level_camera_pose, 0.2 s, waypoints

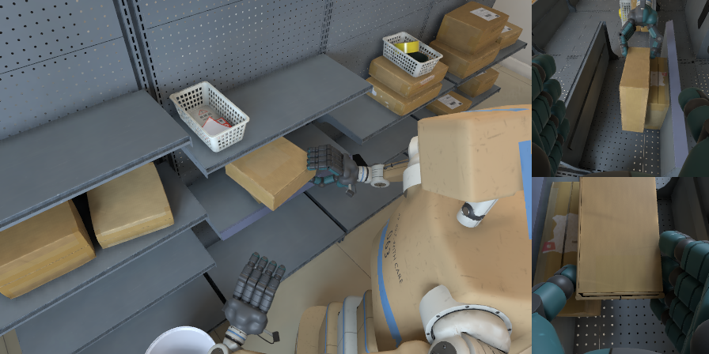R 194 1050 956, -99 -4 10, 4 -100 0, 82, tips 0 -57 180, 43 52 184, 14 52 184, -14 52 184, -43 51 184. L 25 1055 514, 46 -17 87, 8 99 15, 137, tips 0 83 180, 43 -80 184, 14 -80 184, -14 -80 184, -43 -80 184. Camera 1174, 1 76 65, 100 -2 0
R549762489401496510504400500082t500500500i500500500m500500500r500500500l500500500 L506764379546483587508599515137t500500500i500500500m500500500r500500500l500500500

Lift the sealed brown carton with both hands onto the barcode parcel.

R549763492401496513504400500068t500524497i500488499m500488499r500488499l500488499 L506764379546483587508599515138
